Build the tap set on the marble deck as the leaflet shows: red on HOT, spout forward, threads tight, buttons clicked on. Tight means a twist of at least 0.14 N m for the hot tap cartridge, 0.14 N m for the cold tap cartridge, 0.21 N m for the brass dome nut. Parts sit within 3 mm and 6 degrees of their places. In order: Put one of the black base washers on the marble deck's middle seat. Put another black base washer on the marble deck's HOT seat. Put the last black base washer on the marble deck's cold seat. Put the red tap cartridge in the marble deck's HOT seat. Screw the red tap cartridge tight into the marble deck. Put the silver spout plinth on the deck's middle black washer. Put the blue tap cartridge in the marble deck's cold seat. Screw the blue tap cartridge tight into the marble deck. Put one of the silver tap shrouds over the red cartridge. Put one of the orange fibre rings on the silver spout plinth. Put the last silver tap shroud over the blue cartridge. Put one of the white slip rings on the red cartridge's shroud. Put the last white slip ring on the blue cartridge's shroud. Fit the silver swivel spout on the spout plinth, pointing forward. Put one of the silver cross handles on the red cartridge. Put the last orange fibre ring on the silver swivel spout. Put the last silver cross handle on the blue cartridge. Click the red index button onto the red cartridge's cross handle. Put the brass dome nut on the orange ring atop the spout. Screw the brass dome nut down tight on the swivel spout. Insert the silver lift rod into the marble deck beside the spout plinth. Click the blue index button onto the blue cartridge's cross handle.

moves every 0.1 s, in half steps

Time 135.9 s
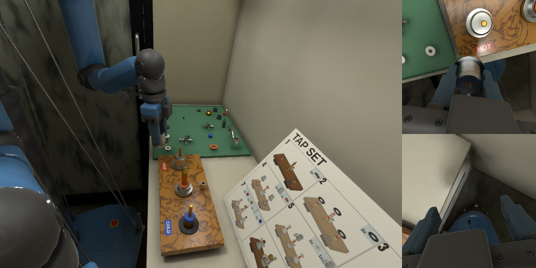C533 R473598259519597484434500425094e406567319 L473596378511599498474501403037e406567425

L520484395499520498500
L528482398498520499500
L535482400499520502500
L541484404501520504500
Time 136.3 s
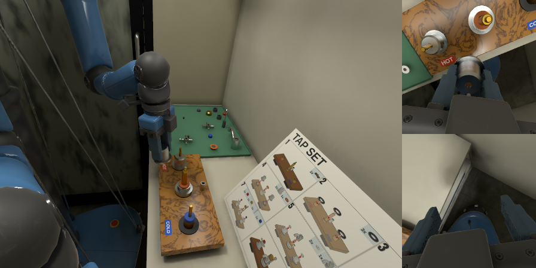C533 R473598259519597484434500425094e406567319 L478593358510599496461501408037e418565412

L546484407502520507500
L553482411502518507500
L556482414502518507500
L558484417504518507500
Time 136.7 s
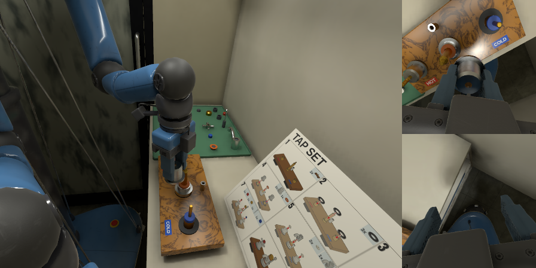C533 R473598259519597484434500425094e406567319 L491589336503600498447500415037e434555394

L557486419504518507500
L553492424503516505500
L537512446499512502500
L519528472498506499500
